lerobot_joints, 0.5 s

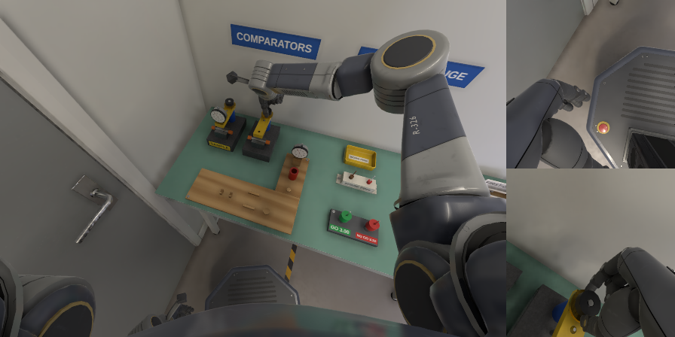R joints 7 94 -122 56 72 -57 86, 679 -95 987, 1 0 -100, 92 -39 1, 14, tips 7 26 123, 16 65 125, 7 45 62, -10 43 56, -22 42 51. L joints -6 -40 15 69 36 -33 9, 37 212 596, -38 -56 -74, -59 -47 66, 96, tips 15 12 123, 21 -106 124, 4 -106 125, -13 -107 122, -28 -104 102. Torso joints 666. Base. Head -4 58. Camera 103 -3 1513, 53 -4 -85, -7 -100 0
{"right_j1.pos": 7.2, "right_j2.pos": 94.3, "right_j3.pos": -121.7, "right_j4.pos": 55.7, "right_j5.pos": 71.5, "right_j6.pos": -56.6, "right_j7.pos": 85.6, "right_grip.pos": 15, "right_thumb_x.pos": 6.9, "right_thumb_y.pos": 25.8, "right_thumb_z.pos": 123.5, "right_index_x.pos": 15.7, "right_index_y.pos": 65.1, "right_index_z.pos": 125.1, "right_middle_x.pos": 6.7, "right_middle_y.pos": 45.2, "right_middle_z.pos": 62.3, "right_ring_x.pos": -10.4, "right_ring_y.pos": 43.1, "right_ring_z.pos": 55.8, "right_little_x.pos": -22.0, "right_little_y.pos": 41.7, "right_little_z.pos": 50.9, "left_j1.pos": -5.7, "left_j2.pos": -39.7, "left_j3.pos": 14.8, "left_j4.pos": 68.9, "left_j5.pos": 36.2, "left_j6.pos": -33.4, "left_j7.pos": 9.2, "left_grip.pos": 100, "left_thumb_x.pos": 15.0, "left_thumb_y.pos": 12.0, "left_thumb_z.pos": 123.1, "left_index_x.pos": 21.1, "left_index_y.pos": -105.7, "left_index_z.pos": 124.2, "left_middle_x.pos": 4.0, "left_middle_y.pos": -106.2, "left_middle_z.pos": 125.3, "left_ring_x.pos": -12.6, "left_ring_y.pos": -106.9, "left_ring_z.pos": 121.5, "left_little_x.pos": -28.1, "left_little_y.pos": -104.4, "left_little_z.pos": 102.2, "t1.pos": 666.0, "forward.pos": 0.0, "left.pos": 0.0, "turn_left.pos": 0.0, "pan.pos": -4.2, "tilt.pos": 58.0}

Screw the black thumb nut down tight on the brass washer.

{"right_j1.pos": 7.9, "right_j2.pos": 94.3, "right_j3.pos": -121.3, "right_j4.pos": 56.1, "right_j5.pos": 71.5, "right_j6.pos": -55.8, "right_j7.pos": 84.1, "right_grip.pos": 0, "right_thumb_x.pos": 29.8, "right_thumb_y.pos": 57.9, "right_thumb_z.pos": 111.5, "right_index_x.pos": 20.5, "right_index_y.pos": 35.4, "right_index_z.pos": 111.7, "right_middle_x.pos": 6.7, "right_middle_y.pos": 45.2, "right_middle_z.pos": 62.2, "right_ring_x.pos": -10.6, "right_ring_y.pos": 43.4, "right_ring_z.pos": 55.6, "right_little_x.pos": -21.6, "right_little_y.pos": 41.7, "right_little_z.pos": 50.9, "left_j1.pos": -5.7, "left_j2.pos": -39.7, "left_j3.pos": 14.8, "left_j4.pos": 68.9, "left_j5.pos": 36.1, "left_j6.pos": -33.4, "left_j7.pos": 9.3, "left_grip.pos": 100, "left_thumb_x.pos": 15.0, "left_thumb_y.pos": 11.9, "left_thumb_z.pos": 123.1, "left_index_x.pos": 21.1, "left_index_y.pos": -105.6, "left_index_z.pos": 124.2, "left_middle_x.pos": 4.0, "left_middle_y.pos": -106.2, "left_middle_z.pos": 125.3, "left_ring_x.pos": -12.6, "left_ring_y.pos": -106.9, "left_ring_z.pos": 121.5, "left_little_x.pos": -28.2, "left_little_y.pos": -104.4, "left_little_z.pos": 102.2, "t1.pos": 666.0, "forward.pos": -0.3, "left.pos": -0.2, "turn_left.pos": 0.0, "pan.pos": -4.2, "tilt.pos": 57.9}
